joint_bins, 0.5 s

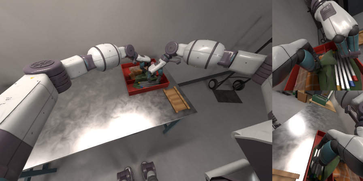R joints 85 61 -83 95 114 -65 -58, 614 -277 103, -18 -1 -98, 10 100 -3, 20, tips 22 30 153, 22 86 155, 9 55 93. L joints 93 8 -94 65 108 -39 -32, 748 -258 94, -9 -17 -98, -24 96 -14, 0, tips 20 -48 152, 25 -66 153, 8 -56 79. Torso joints 512. Base. Head -14 54. Camera 164 -18 673, 56 -14 -81, -25 -97 0

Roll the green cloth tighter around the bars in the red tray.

124 112 130 113 136 113 108 42 128 128 128 128 128 128 128 128 128 123 122 138 113 139 109 101 0 128 128 128 128 128 128 128 128 128 128 128 128 128 128 128
